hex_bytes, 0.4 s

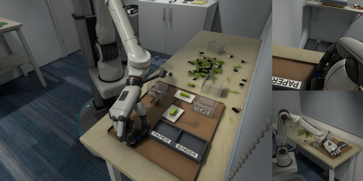R -10 502 351, 26 88 -40, -70 -11 -71, 11, tips 24 43 154, 25 90 157, 9 61 106, -14 57 94, -30 55 85. Camera 507, -2 62 79, 100 3 0

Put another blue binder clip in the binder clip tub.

800801800800800800F6A80481B7EF7FE7C67F78017F87E78017FC7E78048017EE
